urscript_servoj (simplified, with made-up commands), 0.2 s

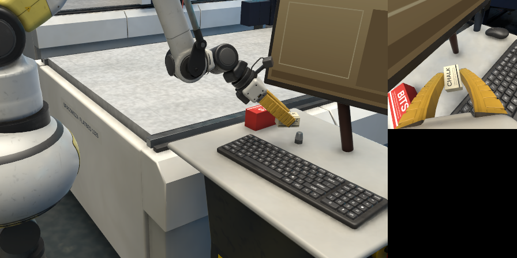R joints 8 56 159 -24 46 33, 723 -178 88, 65 -39 -65, -52 -85 0, 38. Torso joints 237. Camera -118 -939 553, 51 75 -41, 83 -56 1
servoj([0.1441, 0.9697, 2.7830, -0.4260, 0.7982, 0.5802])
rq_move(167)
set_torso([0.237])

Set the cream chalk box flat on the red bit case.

servoj([0.0457, 0.9441, 2.8126, -0.5072, 0.8440, 0.6989])
rq_move(174)
